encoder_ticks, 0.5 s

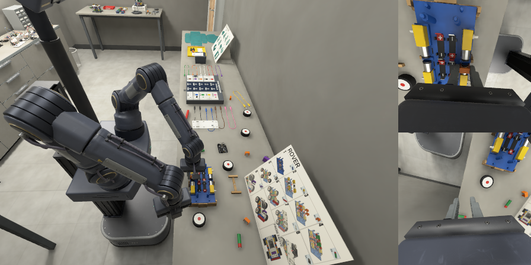R joints -31 5 -54 116 -17 54 58, 333 -358 191, 0 1 -100, 95 32 0, 26. L joints -52 63 -14 85 -3 46 136, 404 -134 62, 1 0 -100, -100 1 -1, 24. Torso joints 525. Base. Camera 379 -607 853, 7 70 -71, 100 -5 4
1693,2108,1432,3372,1851,2662,2708,26,1460,2768,1894,3016,2012,2573,3595,24,525,0,0,2048

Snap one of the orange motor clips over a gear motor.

1691,2105,1432,3369,1848,2668,2711,26,1468,2770,1906,3018,1998,2569,3605,0,523,0,0,2048
